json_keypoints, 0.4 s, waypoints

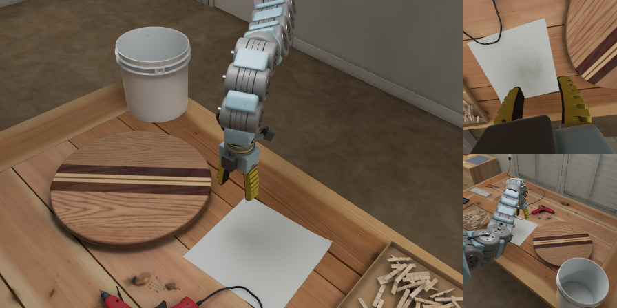R 562 -472 175, 0 0 -100, -88 -48 0, 65. Base. Camera 1261 -826 979, -68 32 -66, 40 92 4
{"arm": {"points": [562.1, -472.2, 295.4, 599.1, -451.7, 175.3, 524.6, -492.8, 175.4]}, "base": [0.0, 0.0, 0.000]}

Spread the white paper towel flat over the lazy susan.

{"arm": {"points": [562.0, -472.0, 201.5, 598.8, -451.6, 81.4, 524.8, -492.4, 81.6]}, "base": [0.1, 0.0, 0.000]}
